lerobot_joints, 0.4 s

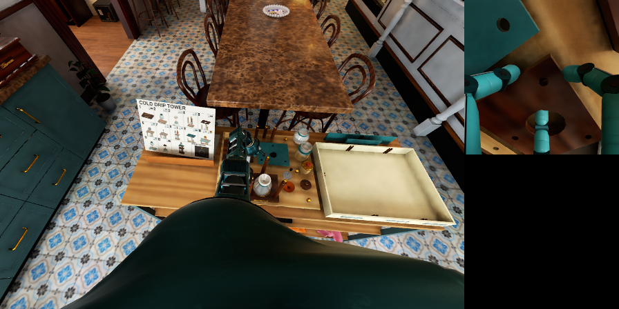R joints 15 40 32 -42 -60 -98, 560 -195 37, 0 1 -100, -18 98 1, 61, tips 0 -38 152, 31 18 151, -36 21 152. Torso joints 769. Base. Head -11 59. Camera 97 -13 869, 51 -10 -85, -19 -98 0
{"j1.pos": 15.2, "j2.pos": 39.8, "j3.pos": 31.9, "j4.pos": -41.8, "j5.pos": -59.5, "j6.pos": -97.7, "grip.pos": 41, "thumb_x.pos": 0.0, "thumb_y.pos": -37.8, "thumb_z.pos": 151.6, "index_x.pos": 31.4, "index_y.pos": 18.1, "index_z.pos": 151.2, "middle_x.pos": -36.4, "middle_y.pos": 21.0, "middle_z.pos": 152.2, "t1.pos": 769.3, "forward.pos": 0.0, "left.pos": 0.0, "turn_left.pos": 0.0, "pan.pos": -10.9, "tilt.pos": 58.6}

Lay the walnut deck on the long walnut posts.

{"j1.pos": 15.3, "j2.pos": 34.4, "j3.pos": 53.6, "j4.pos": -37.0, "j5.pos": -71.7, "j6.pos": -109.7, "grip.pos": 31, "thumb_x.pos": 0.0, "thumb_y.pos": -7.5, "thumb_z.pos": 139.4, "index_x.pos": -1.7, "index_y.pos": -0.9, "index_z.pos": 134.1, "middle_x.pos": 3.3, "middle_y.pos": -1.8, "middle_z.pos": 131.6, "t1.pos": 769.4, "forward.pos": 0.1, "left.pos": 0.0, "turn_left.pos": 0.0, "pan.pos": -10.9, "tilt.pos": 58.6}
